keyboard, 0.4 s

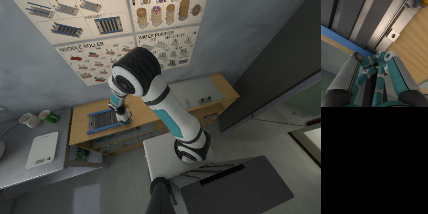R -263 783 341, -2 100 0, 100 2 -7, 15, tips 0 -9 141, 11 -10 143, 17 0 141, 11 17 141, -12 14 141. Base. Camera 1631, 0 86 51, 100 0 0

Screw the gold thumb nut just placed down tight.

> d1 r17 w2 q1 x3 thumb 0 -14 5 index 15 -5 8 middle 11 11 7 ring -8 15 8 little -17 -3 7
